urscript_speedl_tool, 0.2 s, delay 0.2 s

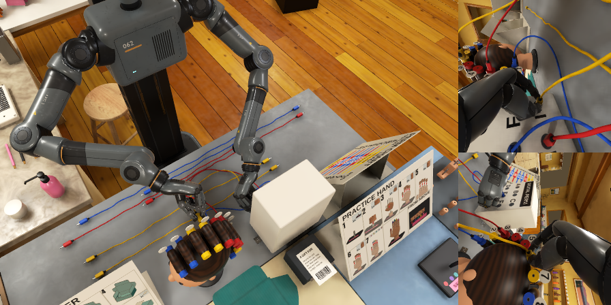R -102 912 368, 33 67 -66, 94 -20 27, 0, tips 15 36 123, 24 57 125, 6 45 63, -14 42 56. L 69 1132 482, 45 68 -58, 75 7 66, 0, tips 16 -34 123, 24 -55 124, 6 -45 63, -14 -43 56. Camera 1196, -1 84 54, 100 1 0

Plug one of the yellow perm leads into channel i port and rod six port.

speedl(in_tool([-0.005, 0.001, -0.001, 0.00, 0.00, 0.00]), a=5) # right
rq_move(255) # right
set_thumb([0.000, 0.000, 0.000]) # right
set_index([0.000, 0.000, 0.000]) # right
set_middle([0.000, 0.000, 0.000]) # right
set_ring([0.000, 0.000, 0.000]) # right
speedl(in_tool([0.007, 0.007, -0.045, 0.00, -0.02, -0.01]), a=5) # left
rq_move(255) # left
set_thumb([0.000, 0.000, 0.000]) # left
set_index([0.000, 0.000, 0.000]) # left
set_middle([0.000, 0.000, 0.000]) # left
set_ring([0.000, 0.000, 0.000]) # left
